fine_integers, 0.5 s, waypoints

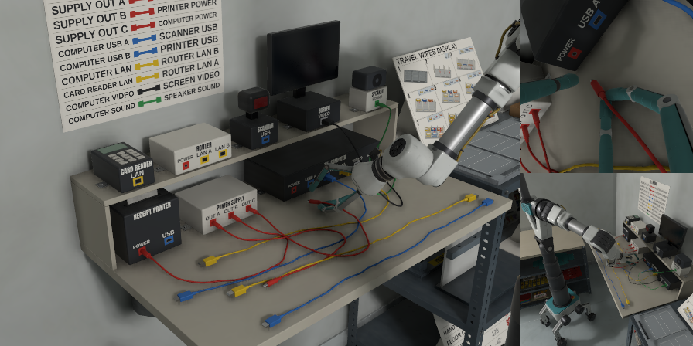R 499 -508 872, 73 -21 -66, -64 16 -75, 26, tips 0 -45 199, 5 3 200, -6 3 200. Base. Camera 107 860 1621, 35 -84 -42, -93 -38 -1
49909,-50805,87234,-15141,19670,-9098,2573,0,-4491,19925,518,310,19955,-623,284,19952,0,0,0

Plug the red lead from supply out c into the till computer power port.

49824,-50583,87534,-13665,17659,-11006,2500,0,-4488,19928,485,297,19942,-602,283,19946,3,11,-1
